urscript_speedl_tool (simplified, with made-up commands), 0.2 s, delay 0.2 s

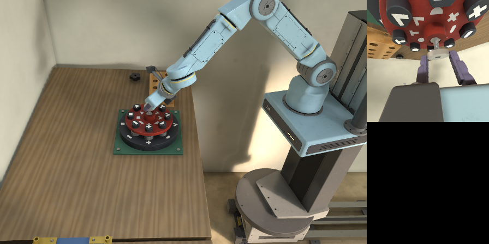R -57 745 969, -48 83 28, -51 0 -86, 39. Camera 880, 5 65 76, 100 -7 0

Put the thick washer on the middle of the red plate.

speedl(in_tool([0.007, 0.002, 0.019, 0.00, 0.00, 0.00]), a=5)
rq_move(150)
